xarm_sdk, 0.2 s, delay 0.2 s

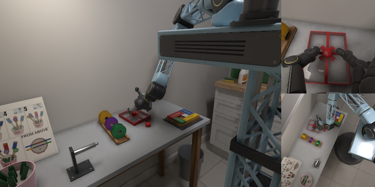R 645 0 62, 75 2 -67, 3 -100 0, 44, tips 0 -35 176, 30 124 157, 0 32 178, -30 122 160. Camera -184 576 546, 75 -57 -34, -62 -78 -5
arm.set_servo_cartesian([645.0, -0.3, 61.8, 179.8, -48.2, 2.1])
arm.set_gripper_position(244)
arm.move_thumb(0.0, -34.7, 175.8)
arm.move_index(30.3, 124.5, 156.9)
arm.move_middle(0.0, 32.4, 177.8)
arm.move_ring(-30.3, 121.9, 159.6)

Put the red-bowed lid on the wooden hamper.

arm.set_servo_cartesian([644.7, -0.3, 44.9, 179.8, -48.3, 2.1])
arm.set_gripper_position(206)
arm.move_thumb(0.0, -32.4, 175.3)
arm.move_index(30.3, 124.3, 157.6)
arm.move_middle(0.0, 29.1, 177.3)
arm.move_ring(-30.3, 124.8, 157.1)
